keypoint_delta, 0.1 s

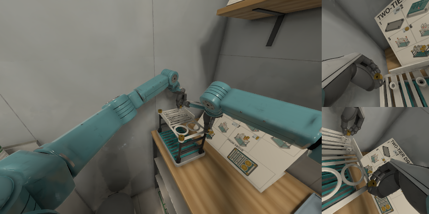R 212 322 381, 0 100 0, 61 0 79, 17, tips 14 30 124, 24 62 125, 6 62 125. L 121 322 594, 0 100 0, -67 0 -74, 17, tips 16 -30 124, 24 -61 125, 6 -63 125. Base. Head 34 29. Camera 508, 0 49 87, 100 0 0

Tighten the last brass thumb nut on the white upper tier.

R500500500506499514494499486t503517494i498491497m499493497 L500499500509500514493500486t500484495i498507498m500509497 B500500500
